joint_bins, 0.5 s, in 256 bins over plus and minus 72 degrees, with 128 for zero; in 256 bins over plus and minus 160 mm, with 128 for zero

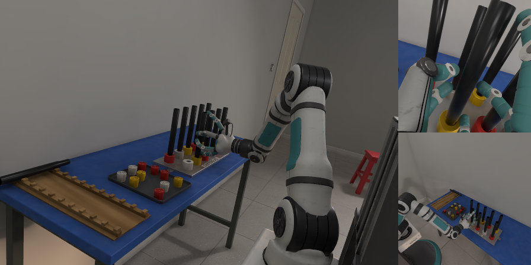R joints 60 26 115 114 69 -20, 551 -410 139, 100 -1 -4, -3 -82 -58, 75, tips 0 -26 146, 97 -32 140, 16 21 147, -50 68 147, -25 -8 147. Torso joints 424. Base. Camera 46 652 475, 42 -87 -26, -87 -47 17

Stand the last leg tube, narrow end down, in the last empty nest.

129 113 143 116 127 120 122 128 128 128 128 128 128 128 128 128 128 128 128 128 128 128 128 128 128 128
